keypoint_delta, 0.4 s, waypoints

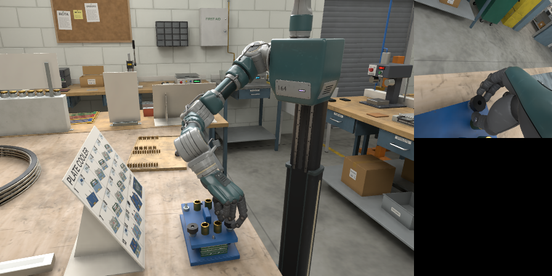R 54 454 667, -1 100 -2, 86 0 -52, 27, tips 16 27 124, 24 71 125, 7 67 125, -10 40 65, -22 39 59. Base. Camera 545, 0 32 95, 100 0 0

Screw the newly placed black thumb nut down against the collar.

R500499501525500496477499506t502524492i499487497m499489496r500500498l501501499 B500500500
